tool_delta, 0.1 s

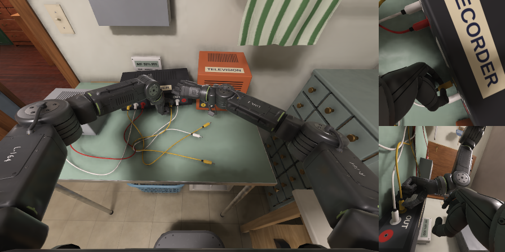R -42 387 522, -48 38 79, -87 -35 -36, 13, tips 14 21 90, 14 58 91, 5 37 62, -8 34 55, -18 33 50. L -86 493 541, 71 52 47, 53 -84 12, 2, tips 13 -29 90, 16 -48 92, 6 -38 53, -9 -36 47, -18 -35 43. Base. Head 0 50. Camera 528, 0 77 64, 100 0 0

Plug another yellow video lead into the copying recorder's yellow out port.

R501500500500500500501t500500500i500500500m500500500r500500499l500500499 L502500500500501500498t503482489i504518487m500500500r500501500l501501501 B500500500 E500500
